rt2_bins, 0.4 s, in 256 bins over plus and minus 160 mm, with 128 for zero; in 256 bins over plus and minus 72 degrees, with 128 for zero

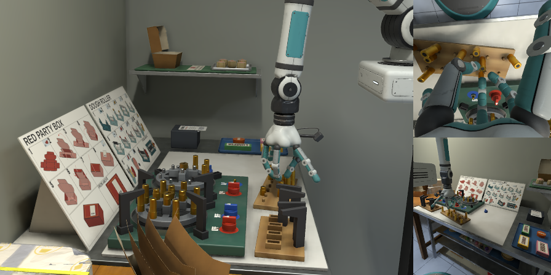R 399 98 92, 0 0 -100, 85 52 0, 24, tips 0 -20 147, 113 -37 129, 12 16 146, -12 16 147, -112 -37 129. Base. Camera 497 1464 525, 8 -97 -24, -100 -9 2

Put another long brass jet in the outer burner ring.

0 129 129 113 128 128 128 219 128 129 128 128 128 128 128 128 128 129 128 128 128 128 128 128 128 128
